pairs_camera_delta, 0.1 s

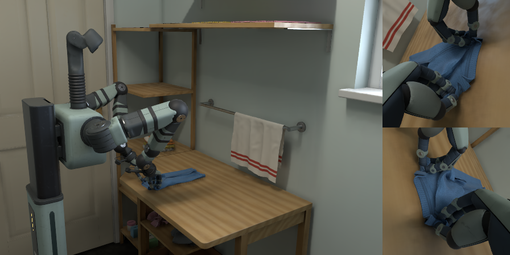R -178 283 1744, 3 95 32, 33 -31 89, 1, tips 14 36 101, 18 49 104, 4 50 104, -11 49 102. L -237 258 1834, 7 97 25, -100 5 8, 1, tips 14 -37 101, 17 -49 104, 4 -52 104, -11 -49 102. Base. Camera 726, 1 -97 -25

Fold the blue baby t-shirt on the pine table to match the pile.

R: position x=+1 y=+2 z=+1 rotation rx=-0.3 ry=+0.0 rz=+0.0 grip=-1 thumb thumb_x=+1 thumb_y=+10 thumb_z=-4 index index_x=-1 index_y=-9 index_z=-3 middle middle_x=+0 middle_y=-4 middle_z=-1 ring ring_x=+0 ring_y=-2 ring_z=+0 | L: position x=+1 y=+2 z=+1 rotation rx=+0.0 ry=-0.1 rz=+0.3 grip=-1 thumb thumb_x=+1 thumb_y=-11 thumb_z=-4 index index_x=+0 index_y=+10 index_z=-4 middle middle_x=+0 middle_y=+6 middle_z=-2 ring ring_x=+0 ring_y=+3 ring_z=+0 | base forward=+0 left=+0 turn_left=+0.0
